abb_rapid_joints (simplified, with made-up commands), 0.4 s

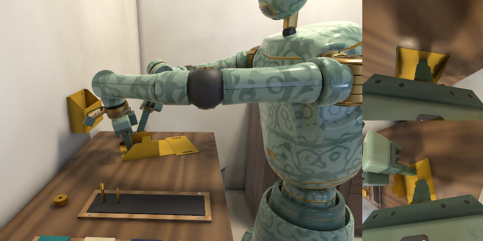R joints 89 32 -71 102 -135 81 38, 600 -38 53, 34 45 -83, 19 -89 -41, 0. L joints 105 1 -94 42 -109 108 16, 632 24 16, -19 -14 -97, 19 -98 11, 0. Torso joints 173. Base. Camera 547 771 348, -9 -94 -32, -99 10 -1
T_ROB_R: MoveAbsJ [89.2,31.5,-71.4,102.5,-134.8,81.2,38.4], v10, fine, tool0;
T_ROB_R: g_MoveTo 0.0;
T_ROB_L: MoveAbsJ [105.0,1.2,-93.9,42.0,-109.4,108.1,15.7], v10, fine, tool0;
T_ROB_L: g_MoveTo 0.0;
Set_torso [172.6];
Set_base [0.0,0.0,0.0];

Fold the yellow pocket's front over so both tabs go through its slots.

T_ROB_R: MoveAbsJ [100.2,29.3,-79.3,107.2,-144.4,92.9,41.1], v150, fine, tool0;
T_ROB_L: MoveAbsJ [104.4,1.1,-94.0,41.6,-109.4,107.8,15.6], v10, fine, tool0;
T_ROB_L: g_MoveTo 0.1;
